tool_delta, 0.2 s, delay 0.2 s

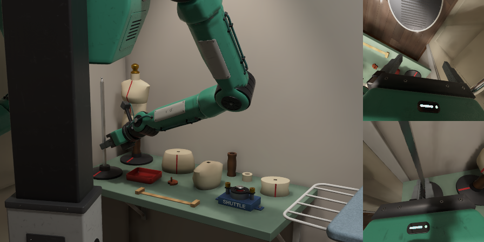R -259 553 1799, -72 49 48, 56 0 83, 9. L -339 462 1568, 0 100 0, -99 0 17, 110. Base. Camera 659, 0 25 97, 100 -1 0

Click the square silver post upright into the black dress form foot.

R506499497500498500491 L501500499500500500500 B500500500
